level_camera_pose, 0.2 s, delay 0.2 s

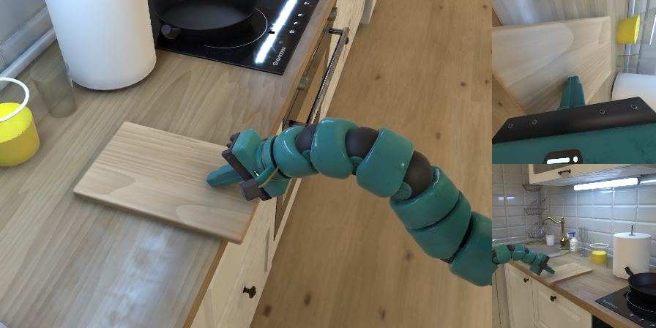R -49 655 571, -73 64 26, -60 -77 21, 0. Camera 688, 0 73 68, 100 0 0
R488664393427564526440423521000

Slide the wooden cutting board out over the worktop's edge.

R494665391428564526439424521000
